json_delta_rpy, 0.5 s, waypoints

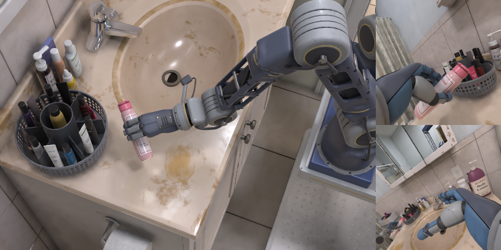R 527 -209 1129, 21 97 -15, 98 -21 -1, 81, tips 13 -10 103, 18 89 104, 3 90 105, -11 90 102. L 702 350 961, 69 11 -71, -44 -72 -53, 28, tips 13 -13 104, 18 -54 105, 3 -53 106, -10 -53 102. Camera 331 892 2070, 20 -46 -86, -93 -38 -1

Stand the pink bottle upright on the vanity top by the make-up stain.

{"right": {"position": {"x": 0.0, "y": -0.2, "z": -0.1}}, "left": {"position": {"x": -45.5, "y": 35.4, "z": 22.2}, "rotation": {"roll": -22.1, "pitch": -25.1, "yaw": -7.7}, "grip": 0.16, "thumb": {"thumb_x": -0.8, "thumb_y": -22.0, "thumb_z": -4.9}, "index": {"index_x": -0.5, "index_y": 10.6, "index_z": -3.0}, "middle": {"middle_x": 0.6, "middle_y": 7.5, "middle_z": -2.6}, "ring": {"ring_x": -0.3, "ring_y": 4.1, "ring_z": -1.4}}}
